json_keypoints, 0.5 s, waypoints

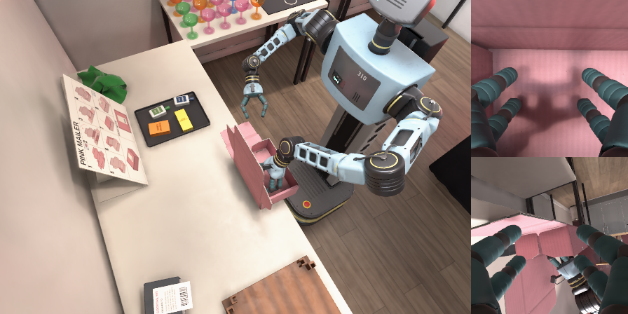R 348 -212 866, 36 78 -51, -86 49 15, 54, tips 19 -35 131, 19 35 131, -19 35 131, -19 -35 131. L 489 75 858, 40 -3 -92, -7 -100 0, 63, tips 19 40 131, 19 -40 131, -19 -40 131, -19 39 131. Base. Camera 836 417 1886, -26 -42 -87, -86 50 2
{"right": {"points": [304.7, -306.6, 927.3, 379.3, -230.4, 861.0, 315.7, -194.5, 871.9], "thumb": [18.8, -35.4, 131.1], "index": [18.6, 34.6, 130.9], "middle": [-18.6, 35.1, 130.9], "ring": [-18.6, -34.6, 130.9]}, "left": {"points": [441.6, 78.0, 968.5, 486.2, 33.2, 858.3, 492.4, 116.2, 858.6], "thumb": [18.5, 39.8, 131.3], "index": [18.6, -39.6, 131.0], "middle": [-18.6, -39.7, 131.0], "ring": [-18.6, 39.2, 131.5]}, "base": [0.0, 0.0, 0.000]}

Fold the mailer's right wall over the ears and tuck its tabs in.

{"right": {"points": [289.8, -329.5, 844.4, 378.3, -260.3, 787.8, 314.7, -219.9, 788.0], "thumb": [18.8, -36.0, 131.1], "index": [18.6, 35.7, 130.6], "middle": [-18.6, 36.2, 131.0], "ring": [-18.6, -35.8, 130.6]}, "left": {"points": [441.3, 78.6, 944.9, 486.3, 33.1, 835.0, 492.6, 117.0, 835.1], "thumb": [18.5, 40.5, 131.2], "index": [18.6, -40.0, 131.0], "middle": [-18.6, -40.1, 131.0], "ring": [-18.6, 39.6, 131.5]}}
